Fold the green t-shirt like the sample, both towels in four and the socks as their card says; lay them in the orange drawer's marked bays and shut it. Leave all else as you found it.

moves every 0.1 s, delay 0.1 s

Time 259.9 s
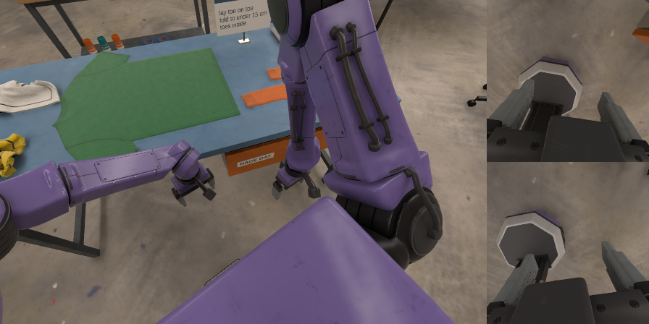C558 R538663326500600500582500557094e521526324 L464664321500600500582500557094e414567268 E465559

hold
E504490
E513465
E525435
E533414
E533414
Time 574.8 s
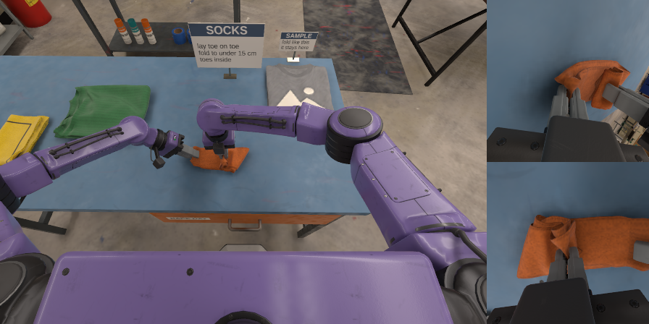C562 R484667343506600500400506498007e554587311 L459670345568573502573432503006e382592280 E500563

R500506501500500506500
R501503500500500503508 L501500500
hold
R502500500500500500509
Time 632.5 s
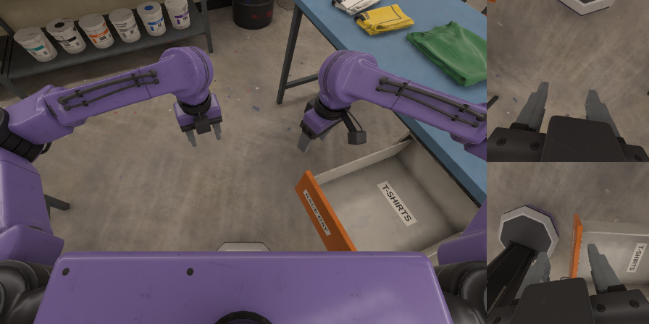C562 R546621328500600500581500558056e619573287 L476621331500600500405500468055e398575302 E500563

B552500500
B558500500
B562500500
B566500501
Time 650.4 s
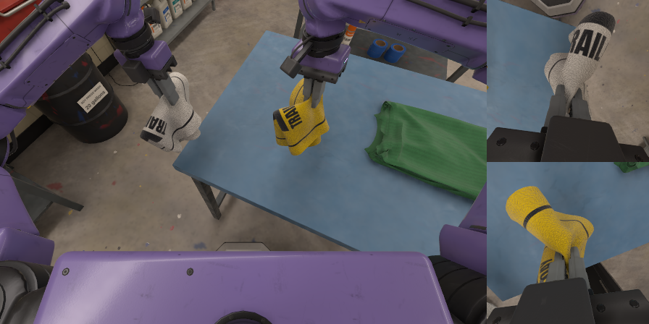C562 R540595340514599491581483444009e603546297 L457595341516599495407516533011e390572295 E500563

hold
hold
R501500500
hold
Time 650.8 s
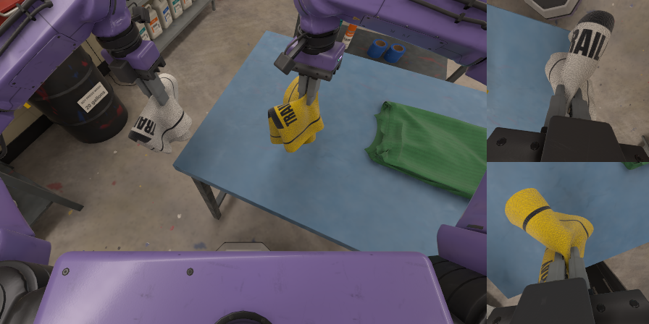C562 R538595341513599491581485443009e601546298 L453595341514599495407515534011e387571292 E500563

hold
hold
B497500498
B489500492
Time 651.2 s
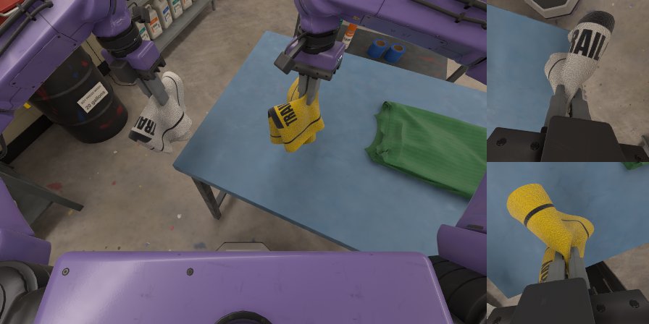C562 R538595341513599491581484443009e601546298 L453595341514599495407515534011e387571292 E500563

R500500499500501501500 B477500482
B465501472
R501497494 L502497495501501501500 B454502463
R502497495 B445502457
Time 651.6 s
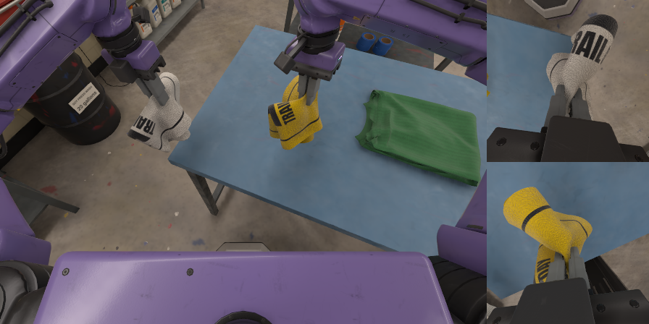C563 R538595340512599491581485443009e600546301 L453595340515599495407516534011e386571292 E500563

B438503453
B433503449
B431503447
B432503449
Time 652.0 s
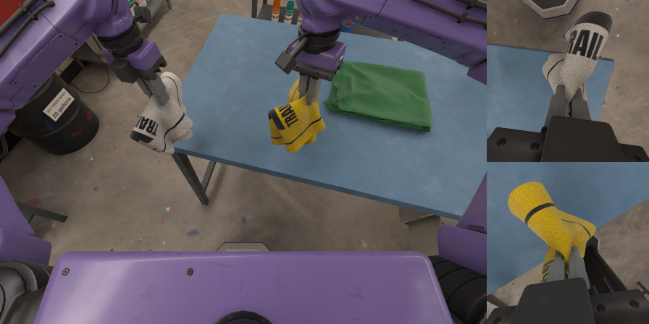C563 R538595340512599491581485443009e599546303 L454595340514599495407514534011e386571293 E500563

L500499500500500499495 B435503450
R500500501 L500500501500500499495 B440503454
L499501502500500500495 B448502460
B457502468
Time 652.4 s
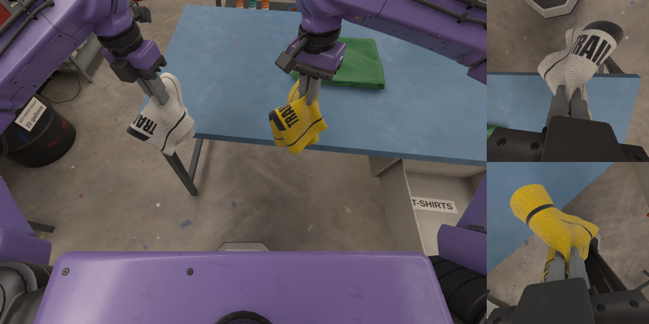C562 R538594341512599492581485443009e600546303 L454594341514599495407515534009e386571294 E500563

R498501502 L498501502 B468501477
B481501486
L498501502
L498502503499501499500 B499500496
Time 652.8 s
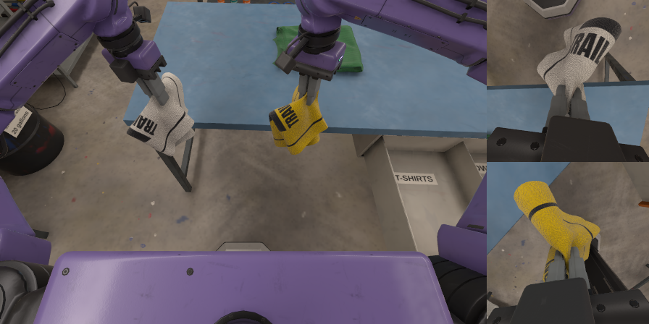C562 R538594341512599492581486443009e601546300 L453594341514599496407514534009e387571294 E500563

B501500490
B500500482
B500500475
L503498498 B500500470
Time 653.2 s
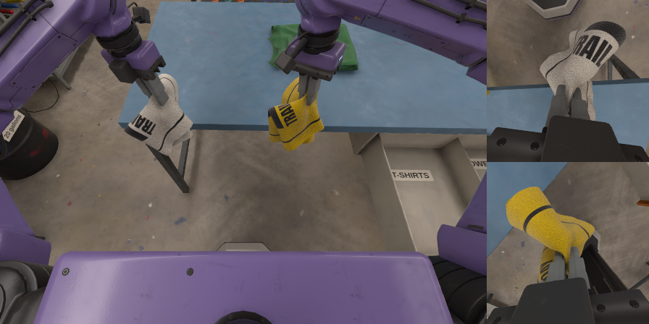C563 R538595340512599491581485443009e601546299 L453595341514599495407515534009e387571291 E500563

L502499500 B500500464
B500500458
B500500452
B500500447
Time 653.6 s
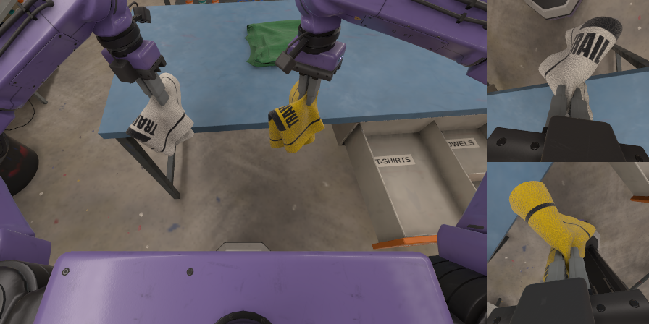C563 R538595340512599491581485443009e600546299 L454595341514599495407515534009e386571290 E500563

R502499499 B500500442
B500500438
B500500433
L501500500 B500500429
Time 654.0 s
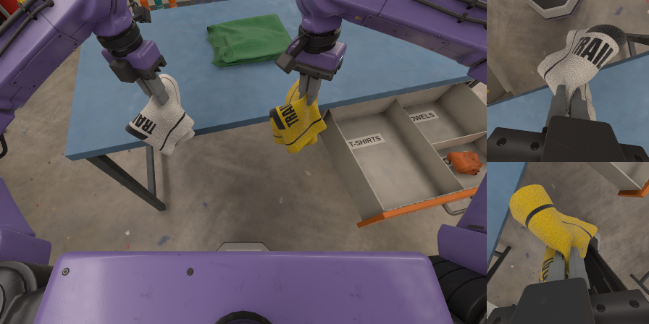C562 R539595340512599491581485443009e599546300 L454595341514599495407515534009e385571289 E500563

B500501424
R501500499 B500501421
B500501418
B500501416
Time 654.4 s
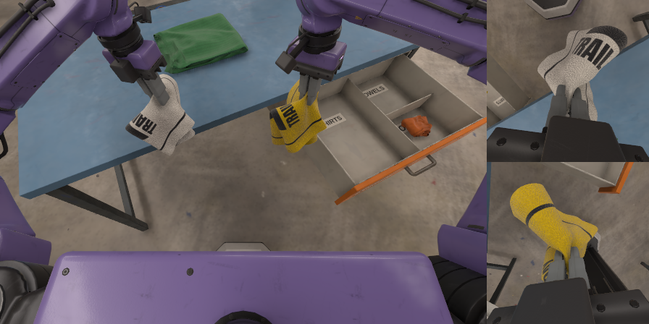C562 R539595340512599491581485443009e599546301 L454595341514599495407515534009e385571289 E500563

L500499500 B500501414
B501501412
B501501411
B500501410
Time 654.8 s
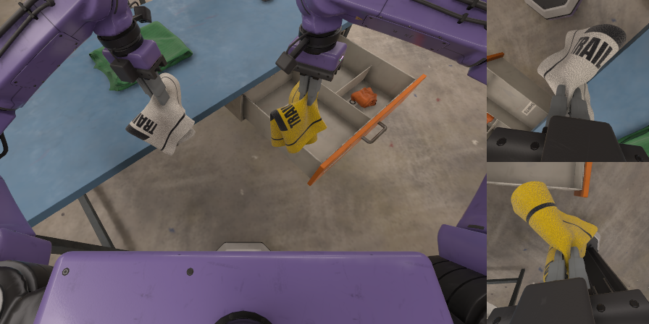C562 R539595340512599491581485443009e599546301 L454595341514599495407515534009e385571289 E500563

B500501410
B500501410
B501501411
B500501412
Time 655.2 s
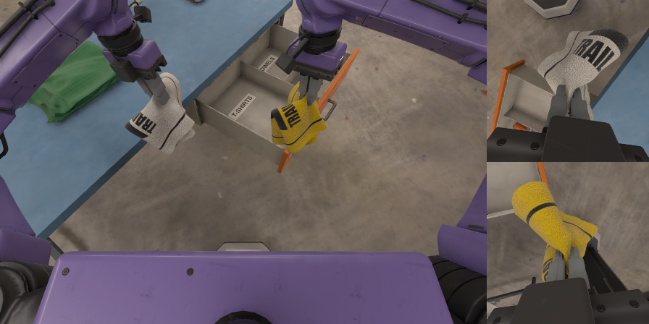C562 R539595340512599491581485443009e599546301 L454595341514599495407515534009e385571289 E500563

B501501414
B501501417
B501501420
B500501422
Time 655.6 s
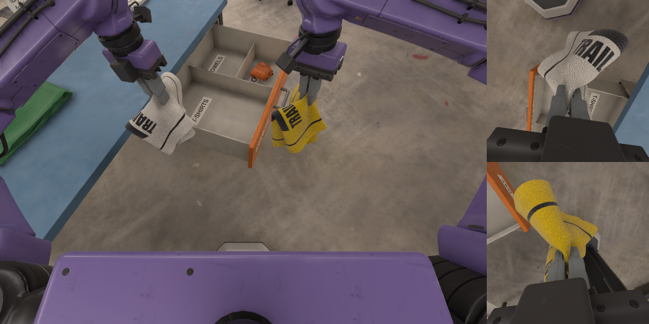C562 R539595340512599491581485443009e599546301 L454595341514599495407515534009e385571289 E500563

B500501425
B501501430
B501501434
B501501438
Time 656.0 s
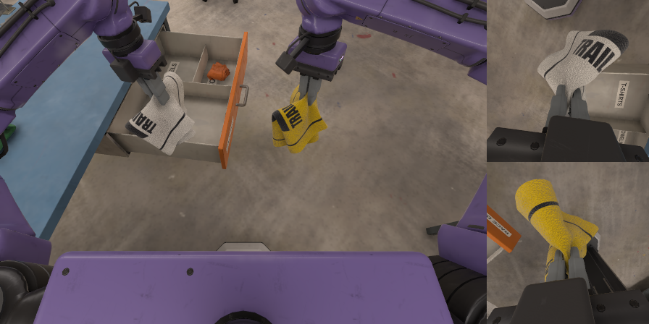C562 R539595340512599491581485443009e599546300 L454595341514599495407515534009e385571290 E500563

L499500499 B501501443
B501501449
B500501455
R499499500 B500501460
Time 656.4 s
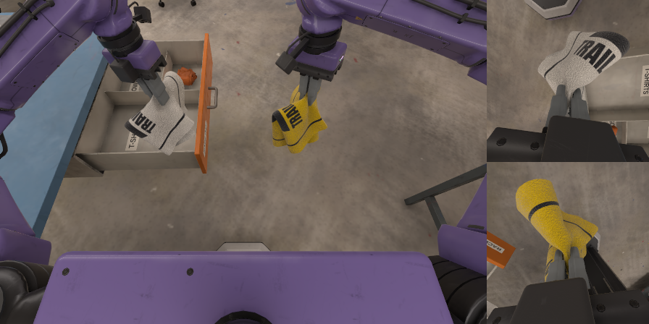C562 R539595340512599491581485443009e600546299 L454595341514599495407515534009e386571290 E500563

B501501467
L499500500 B501501473
R499500500 B501501478
R499500500 L499500500 B500501484
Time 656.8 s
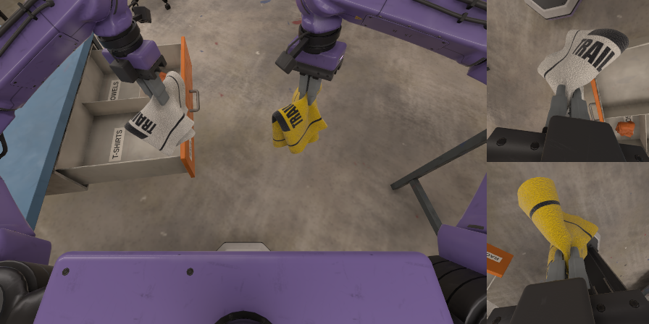C562 R539595340512599491581485443009e600546299 L454595341514599495407515534009e386571291 E500563

L499499499 B500501491
hold
hold
L499500500
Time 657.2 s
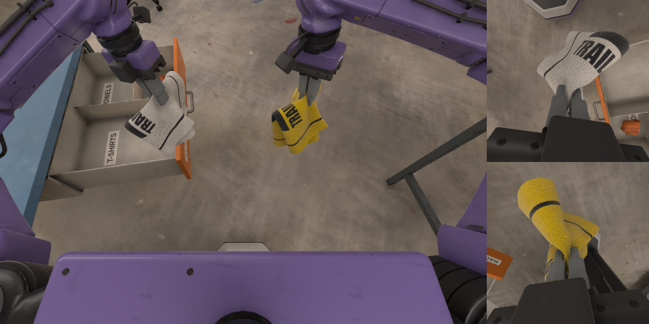C562 R538595341512599491581485443009e601546298 L453595341514599495407515534009e387571292 E500563

R499500500
hold
hold
hold
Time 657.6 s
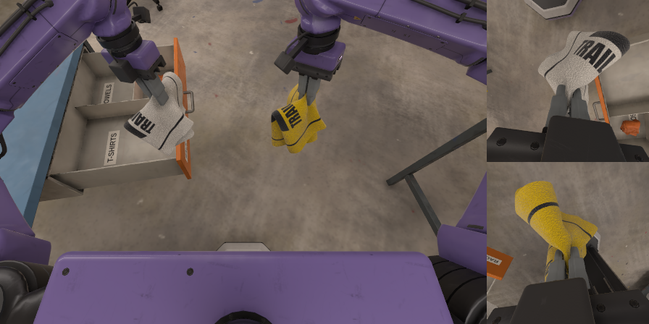C562 R538595340512599491581485443009e601546298 L453595341514599495407515534009e387571292 E500563

B500500500
hold
hold
hold
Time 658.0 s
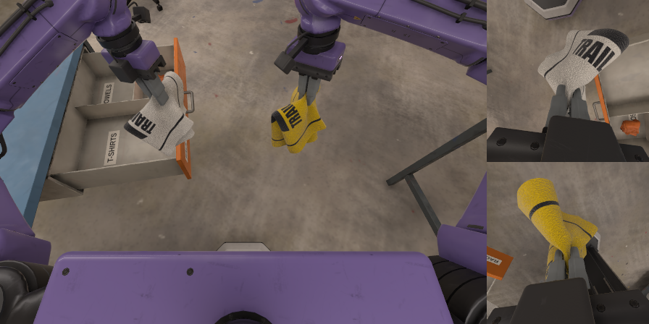C562 R538595340512599491581485443009e601546298 L453595341514599495407515534009e387571292 E500563

hold
hold
hold
hold
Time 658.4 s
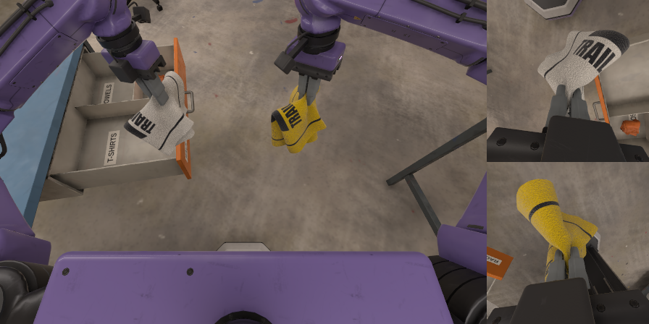C562 R538595340512599491581485443009e601546298 L453595341514599495407515534009e387571292 E500563

hold
hold
hold
hold
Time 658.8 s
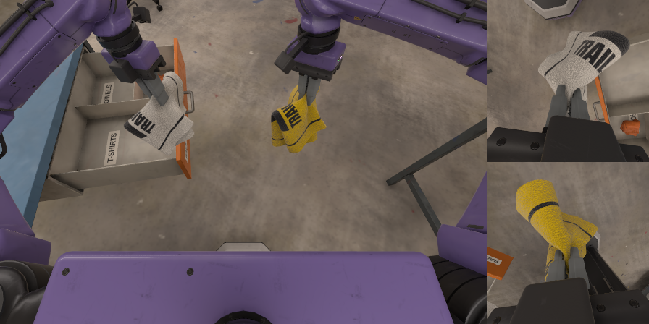C562 R538595340512599491581485443009e601546298 L453595341514599495407515534009e387571292 E500563

hold
hold
hold
hold
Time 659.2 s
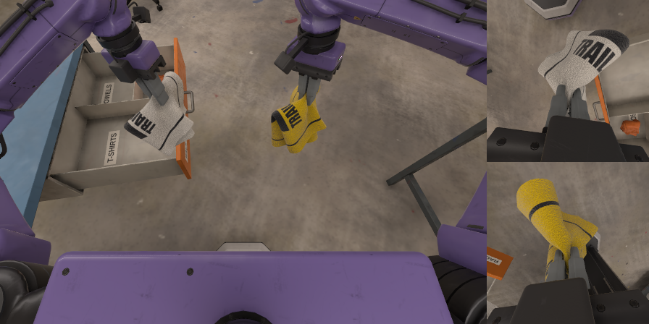C562 R538595340512599491581485443009e601546298 L453595341514599495407515534009e387571292 E500563

hold
hold
hold
hold
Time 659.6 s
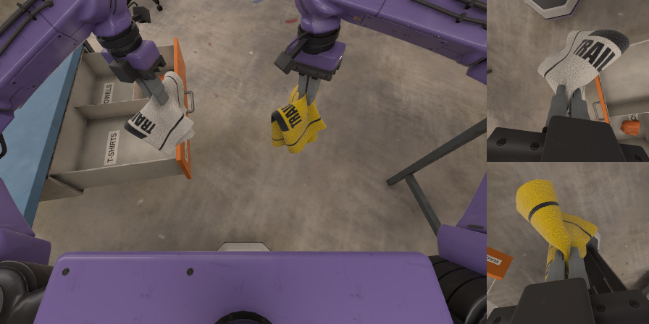C562 R538595340512599491581485443009e601546298 L453595341514599495407515534009e387571292 E500563

hold
hold
hold
hold
hold
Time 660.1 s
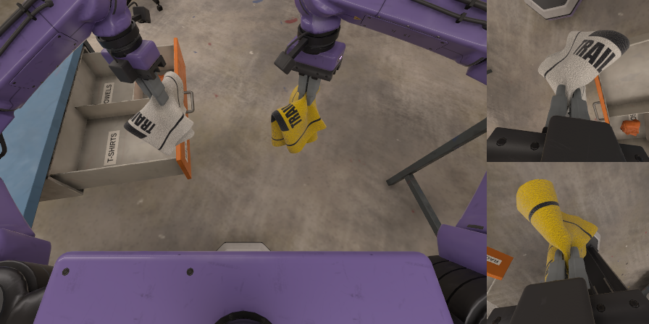C562 R538595340512599491581485443009e601546298 L453595341514599495407515534009e387571292 E500563

hold
B501500500
B506500500
B514500500
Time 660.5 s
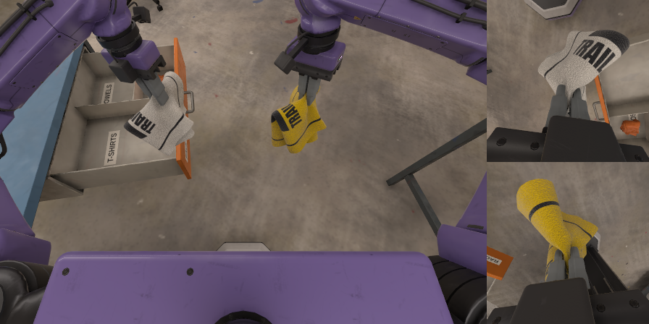C562 R538595341512599491581485443009e601546298 L453595341514599495407515534009e387571292 E500563

B524500498
B533500496
B542500495
B550499496
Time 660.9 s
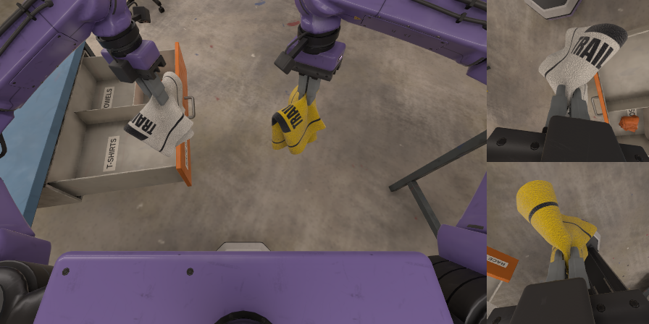C562 R538595341512599492581485443009e601546296 L453595341514599495407515534009e387571290 E500563

B557499496
B562499497
B566499499
B570499499
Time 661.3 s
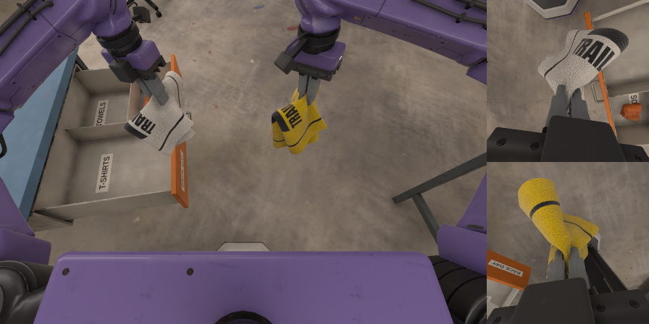C562 R538595341512599491581485443009e601546295 L453595341514599495407515534009e387571289 E500563

B573499500
B574499501
B573499501
B571500502
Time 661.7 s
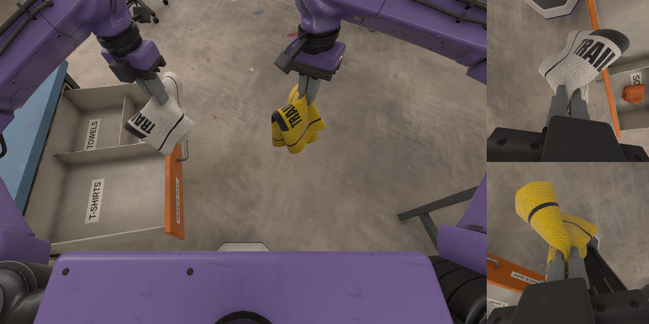C562 R538595340512599491581485443009e601546294 L453595341514599495407515534009e387571288 E500563

B569500502
B565500501
B560500500
B553500501
